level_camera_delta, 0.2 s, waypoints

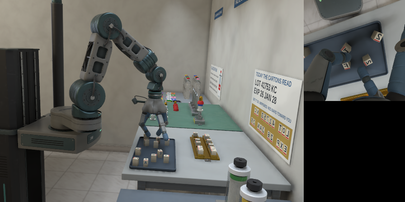R 25 375 1172, 1 100 0, 92 -1 40, 27, tips 0 -23 158, 124 0 138, 0 23 158, -124 0 138. Base. Camera 437, 1 19 98, 100 -5 0

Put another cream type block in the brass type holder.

R473506490501495502501t500500500i500500501m500500500r500500500 B500500500
